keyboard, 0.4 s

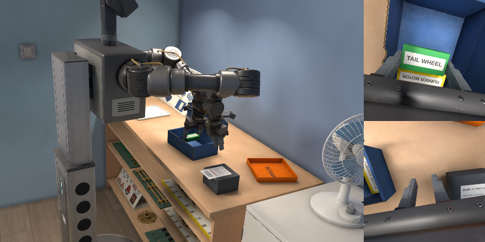R 211 698 1499, 22 97 14, 54 0 -84, 30. L 97 759 1723, -15 96 22, 83 1 55, 83. Base. Camera 1629, 2 36 93, 100 -6 0

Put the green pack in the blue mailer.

L> d2 f39 w1 x2
